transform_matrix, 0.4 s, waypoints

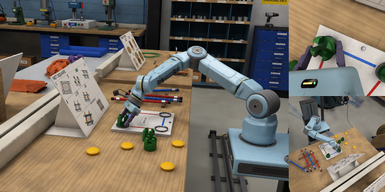R 692 51 42, 50 32 -80, 55 -84 0, 64. Camera 388 1427 616, 14 -94 -31, -99 -16 4
matrix: 0.673 0.546 0.499 0.692 0.439 -0.838 0.325 0.051 0.595 0.000 -0.804 0.042; gripper: 0.064

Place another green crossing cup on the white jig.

matrix: 0.673 0.546 0.499 0.681 0.439 -0.838 0.325 0.045 0.596 0.001 -0.803 0.092
